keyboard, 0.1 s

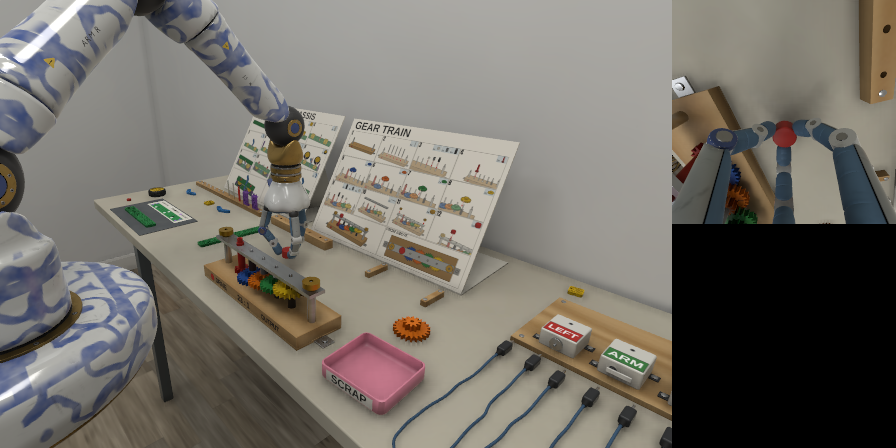R -96 377 810, -1 100 -1, 100 1 -8, 22, tips 0 -19 146, 18 9 146, -16 9 145. Base. Camera 415, 0 37 93, 100 -1 0

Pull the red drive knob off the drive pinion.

> f6 e1 x15 index 1 1 0
